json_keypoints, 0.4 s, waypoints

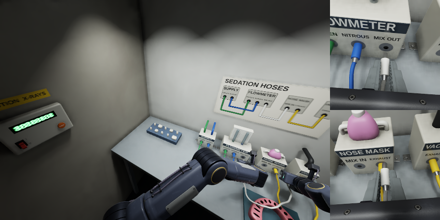R 651 -378 101, 78 0 -62, 0 -100 0, 14. L 662 -198 57, 79 -1 -61, -1 -100 0, 14. Base. Camera 52 41 718, 74 41 -53, 48 -88 0
{"right": {"points": [556.5, -378.3, 175.5, 650.7, -360.7, 101.2, 650.7, -395.0, 101.1]}, "left": {"points": [567.4, -196.7, 130.4, 662.1, -215.3, 56.9, 662.4, -180.9, 56.8]}, "base": [0.0, 0.0, 0.000]}

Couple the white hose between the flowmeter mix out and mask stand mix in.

{"right": {"points": [556.5, -378.5, 175.7, 650.7, -367.9, 101.4, 650.7, -388.2, 101.3]}, "left": {"points": [577.4, -197.5, 130.8, 671.7, -208.4, 56.8, 671.9, -188.1, 56.9]}, "base": [-0.1, 0.0, 0.000]}
